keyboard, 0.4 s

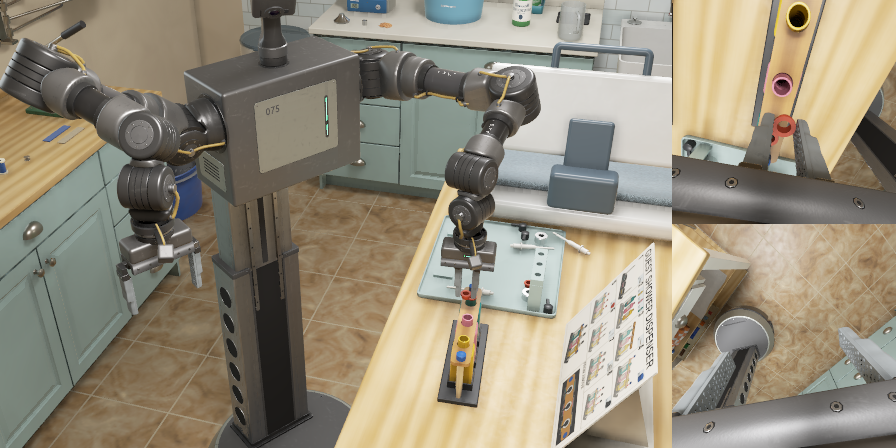R -315 824 1100, 0 100 0, -80 0 -60, 110. L 253 1051 1387, 1 100 0, -97 1 24, 22. Base. Camera 1230, -1 53 85, 100 3 0

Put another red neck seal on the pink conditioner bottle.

L> f1 s9 e1 x11
